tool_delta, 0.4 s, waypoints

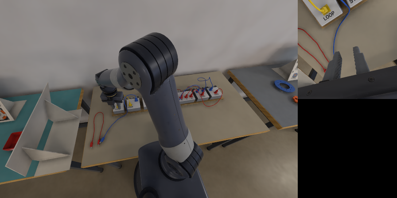R -197 574 355, 0 100 -6, 100 0 -6, 26. Base. Head -10 54. Camera 770, 0 81 59, 100 0 0

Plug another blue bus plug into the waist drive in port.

R459451548505451517500 B500500500 E501500
